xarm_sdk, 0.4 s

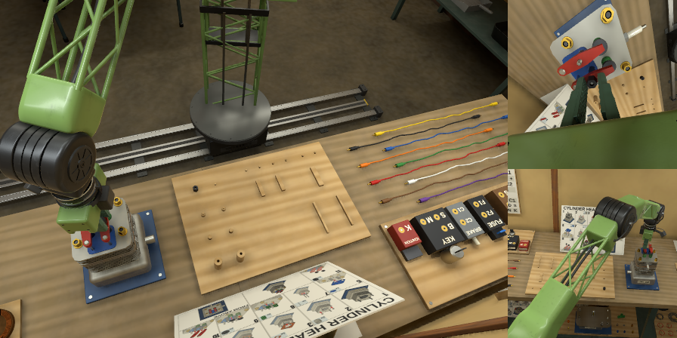R 1079 -279 230, 0 0 -100, -100 -5 0, 19. Base. Camera 1339 -40 864, -53 9 -85, 4 100 9
arm.set_servo_cartesian([1078.5, -278.7, 229.5, 179.7, -0.1, -87.2])
arm.set_gripper_position(157)
base.move(0.0, 0.0, 0.0)

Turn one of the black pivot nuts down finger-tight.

arm.set_servo_cartesian([1078.9, -278.8, 229.1, 179.8, -0.1, -48.7])
base.move(0.1, -0.1, 0.0)
